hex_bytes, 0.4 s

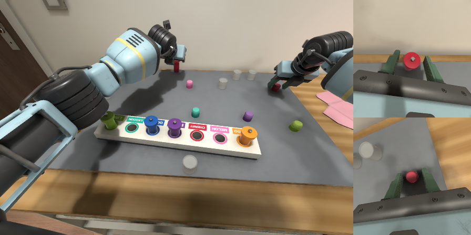R 404 332 500, 6 87 49, 99 2 -16, 45. L -1 293 653, 22 61 76, 96 -1 -27, 55. Base. Head 10 46. Camera 368, 0 72 69, 100 0 0

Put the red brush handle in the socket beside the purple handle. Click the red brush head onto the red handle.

7E57F88338008008009797D1800827800800800804800800800800800
